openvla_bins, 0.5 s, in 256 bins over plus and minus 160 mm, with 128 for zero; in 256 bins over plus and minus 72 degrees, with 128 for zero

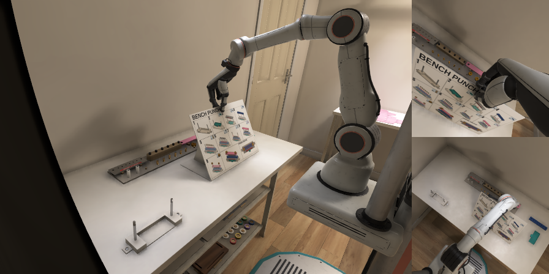R 70 -140 1185, 13 96 25, -75 -7 65, 0, tips 22 56 176, 33 74 178, 9 74 178, -14 57 87, -30 57 78. Base. Camera 1406, 7 -91 -41

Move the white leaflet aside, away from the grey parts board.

135 127 120 130 128 131 0 128 128 128 128 128 128 128 128 128 127 129 124 128 129 125 128 128 128
